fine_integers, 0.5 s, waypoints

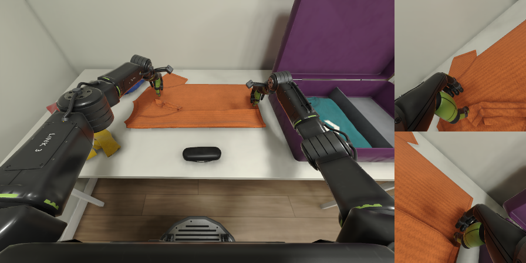R 697 -295 41, 0 -1 -100, 100 1 0, 8, tips 15 35 125, 21 58 125, 4 59 126, -13 59 122, -27 61 109. L 748 198 74, 0 0 -100, -100 0 0, 36, tips 15 -21 124, 21 -72 125, 4 -73 126, -12 -73 121, -27 -75 109. Base. Head 0 52. Camera 100 0 560, 61 0 -79, 0 -100 0
69675,-29461,4098,22117,22280,-116,817,1537,3529,12461,2081,5841,12538,366,5852,12556,-1273,5855,12185,-2749,6118,10908,74786,19775,7439,-22195,22201,-27,3605,1519,-2143,12411,2060,-7217,12547,415,-7278,12576,-1234,-7284,12140,-2728,-7486,10941,0,0,0,12,9060

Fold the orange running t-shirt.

70416,-30185,7418,22084,22300,-122,793,1538,3526,12461,2077,5778,12546,414,5769,12488,-1275,5850,12187,-2719,6200,10899,74781,19773,7453,-22192,22199,-28,3589,1512,-2153,12411,2054,-7272,12509,440,-7360,12492,-1231,-7289,12136,-2722,-7503,10941,0,19,1,-11,9072
